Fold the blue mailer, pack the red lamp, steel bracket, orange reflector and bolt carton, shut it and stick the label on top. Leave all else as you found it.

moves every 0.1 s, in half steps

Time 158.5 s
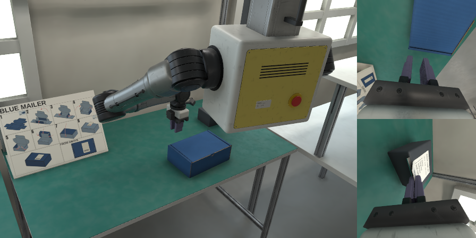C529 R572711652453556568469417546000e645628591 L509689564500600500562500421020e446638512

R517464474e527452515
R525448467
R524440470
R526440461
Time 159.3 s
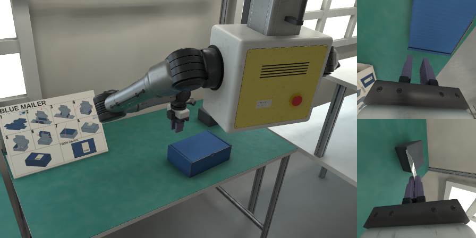C529 R582688632453557568468418546000e665610590 L510689564500600500562500421020e446638512

R467484414506498505500e499514496 L507502504
R451496408506498506500 L510502505
R445500408508496506500 L512500507
R445502408508496506500 L512502507
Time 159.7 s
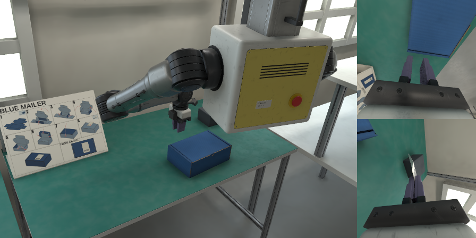C529 R573687612450551569470414541000e663615589 L512690565500600500562500421020e448639514

R445502408508498506500e458550500 L512502507
R445502408508498506500e451552498 L511502507
R445500408508496506500e448554495 L511502507
R447500408508496506500e445558490 L512502507
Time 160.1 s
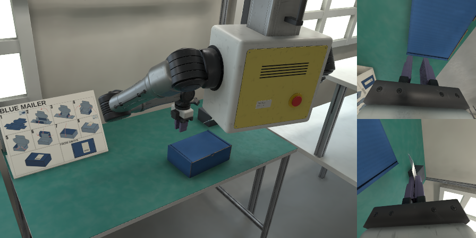C529 R561687592446545571473411536000e653626589 L515690566500600500562500421020e450640515

R447502408506498506500e441562485 L512502507
R445502408506498506500e435562480 L511500507
R445502408508498506500e432562475 L511502507
R449500415507496504500e435558474 L511502507
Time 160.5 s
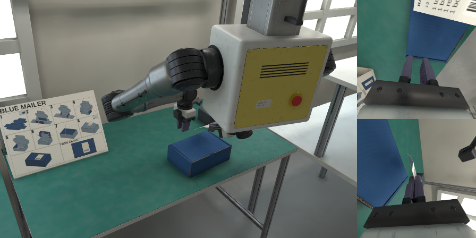C529 R550688573443539573476408531000e640639585 L517690568500600500562500421020e453640517

R468500445e461536481 L507502504500498500500
Re485514492
hold
hold
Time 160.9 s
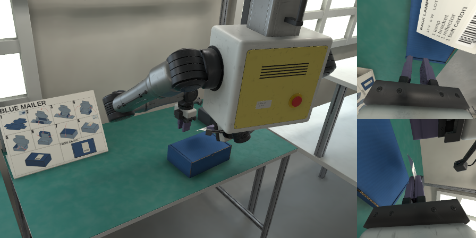C529 R547687568442538572476407529000e635644582 L518691568500600500563500422020e453641518

R500522500 L517504509
R500542500 L536510522
R504548499 L548514527
R504542499e495512489 L545514524
